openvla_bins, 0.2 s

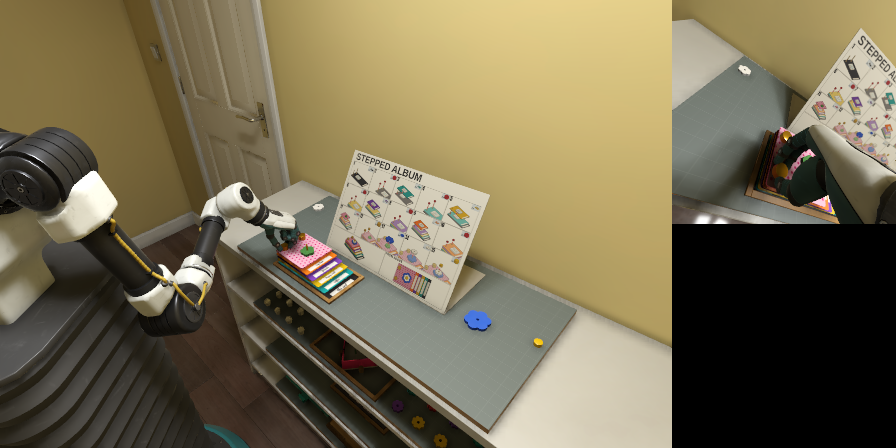R -147 59 1151, 8 83 56, 83 -36 42, 12, tips 10 33 124, 24 59 125, 6 60 125, -9 40 58, -21 41 53. Base. Camera 1558, -8 -83 -56

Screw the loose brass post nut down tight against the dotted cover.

128 128 129 132 151 145 0 129 131 126 128 126 127 128 126 127 128 128 128 128 128 128 128 128 128
